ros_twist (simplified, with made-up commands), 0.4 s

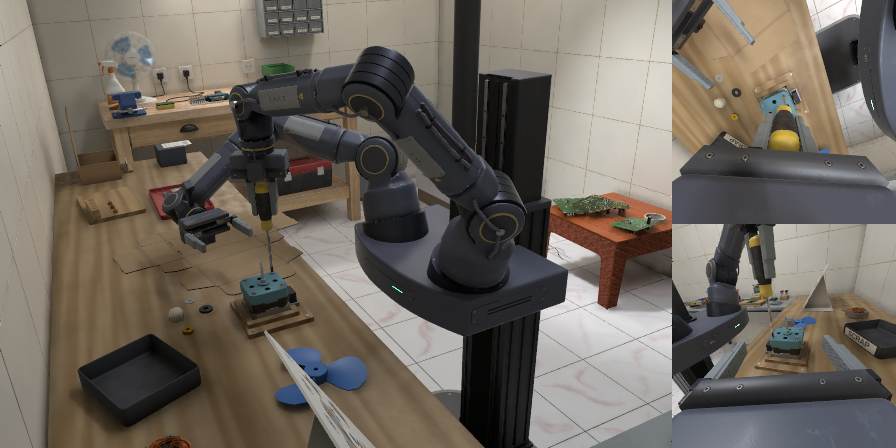R 469 -207 131, -26 96 -7, 97 26 0, 110. L 405 -89 228, -1 0 -100, -86 50 1, 29. Base. Camera 727 977 640, -38 -84 -38, -90 43 -5

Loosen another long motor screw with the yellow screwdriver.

right_twist: {linear: {x: 0.000, y: 0.000, z: 0.000}, angular: {x: 0.00, y: 0.00, z: 0.00}}
right_gripper: {position: 0.110}
left_twist: {linear: {x: 0.002, y: 0.002, z: 0.000}, angular: {x: 0.01, y: 0.01, z: 2.25}}
left_gripper: {position: 0.000}
cmd_vel: {linear: {x: 0.000, y: 0.000}, angular: {z: 0.000}}
